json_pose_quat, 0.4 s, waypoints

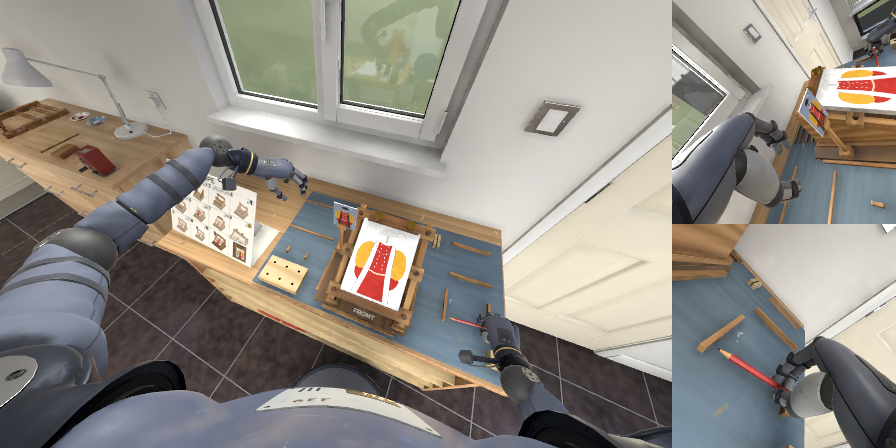R 344 -422 821, 28 -19 -94, 93 -17 32, 2, tips 15 39 124, 24 56 126, 6 56 125, -10 41 57, -21 41 52. L 589 186 1087, 9 -25 -96, -32 91 -26, 40, tips 15 -19 125, 24 -74 126, 6 -75 125, -10 -40 66, -21 -39 59. Base. Head 6 52. Camera 125 8 1558, 61 6 -79, 11 -99 0
{"right": {"position": [0.344, -0.422, 0.821], "rotation": [0.165, 0.764, 0.622, 0.051], "gripper": 0.002, "thumb": [0.015, 0.039, 0.124], "index": [0.024, 0.056, 0.126], "middle": [0.006, 0.056, 0.125], "ring": [-0.010, 0.041, 0.057], "little": [-0.021, 0.041, 0.052]}, "left": {"position": [0.589, 0.186, 1.087], "rotation": [0.026, -0.165, 0.977, -0.131], "gripper": 0.040, "thumb": [0.015, -0.019, 0.125], "index": [0.024, -0.074, 0.126], "middle": [0.006, -0.075, 0.125], "ring": [-0.010, -0.040, 0.066], "little": [-0.021, -0.039, 0.059]}, "base": [0.000, 0.000, 0.000], "head": [0.105, 0.909]}

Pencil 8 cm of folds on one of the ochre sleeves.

{"right": {"position": [0.345, -0.421, 0.834], "gripper": 0.000, "thumb": [0.017, 0.051, 0.119], "index": [0.022, 0.050, 0.123], "middle": [0.006, 0.049, 0.122], "ring": [-0.010, 0.042, 0.057], "little": [-0.021, 0.042, 0.051]}, "left": {"thumb": [0.016, -0.019, 0.124]}}
